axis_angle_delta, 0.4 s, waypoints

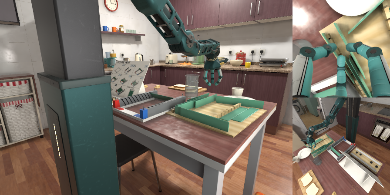R 718 32 135, 21 -1 -98, -86 -48 -18, 24, tips 0 -20 153, 18 10 152, -17 10 153. Base. Camera -252 -448 322, 64 73 -26, 75 -66 -2

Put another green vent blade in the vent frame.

position: 0.0 0.0 -6.3; gripper: 2.4; thumb: 0.0 0.0 0.0; index: 0.0 0.0 0.0; middle: 0.1 0.0 0.0
base: 0.0 0.0 0.0
